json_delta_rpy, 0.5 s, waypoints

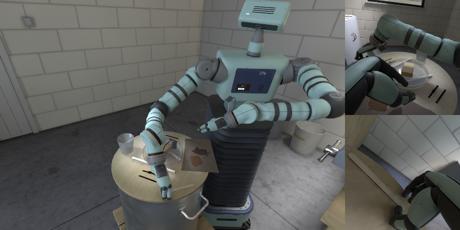R 553 -410 847, 0 0 -100, 94 33 0, 11, tips 14 23 90, 14 56 91, 5 37 62. L 316 -269 967, -55 -53 -64, -69 72 0, 6, tips 13 -26 105, 13 -52 105, 6 -37 62. Camera 962 -388 1387, -87 0 -48, -2 100 2

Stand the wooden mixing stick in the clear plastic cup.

{"right": {"position": {"x": 0.0, "y": -0.1, "z": -1.1}, "rotation": {"roll": 0.0, "pitch": 0.1, "yaw": 0.0}, "grip": 0.03, "thumb": {"thumb_x": 0.8, "thumb_y": 4.9, "thumb_z": 0.0}, "index": {"index_x": 0.7, "index_y": -8.6, "index_z": 0.6}, "middle": {"middle_x": 0.0, "middle_y": 0.0, "middle_z": 0.1}}, "left": {"position": {"x": 0.1, "y": -0.2, "z": 0.0}, "thumb": {"thumb_x": 0.1, "thumb_y": -0.1, "thumb_z": 0.0}, "index": {"index_x": -0.1, "index_y": 0.1, "index_z": 0.0}, "middle": {"middle_x": 0.0, "middle_y": -0.1, "middle_z": -0.4}}}
